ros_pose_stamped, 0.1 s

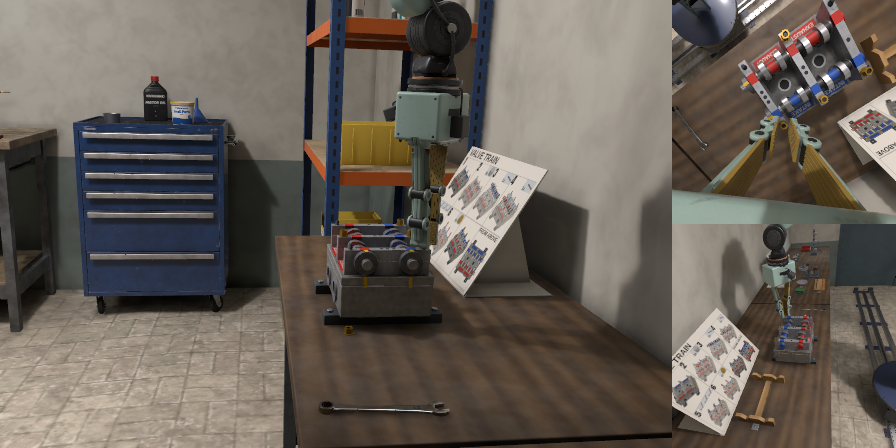R 132 -834 170, 0 0 -100, 75 -66 0, 20. Base. Camera -879 -543 427, 96 -13 -23, -12 -99 3
pose: {position: {x: 0.1324, y: -0.8338, z: 0.1697}, orientation: {x: 0.912, y: 0.411, z: -0.002, w: 0.001}}
gripper: {position: 0.0202}
base: {forward: 0.0000, left: 0.0000, turn_left: 0.000}

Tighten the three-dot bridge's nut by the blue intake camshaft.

pose: {position: {x: 0.1324, y: -0.8338, z: 0.1697}, orientation: {x: 0.911, y: 0.413, z: -0.002, w: 0.000}}
gripper: {position: 0.0002}
base: {forward: 0.0000, left: -0.0001, turn_left: 0.000}
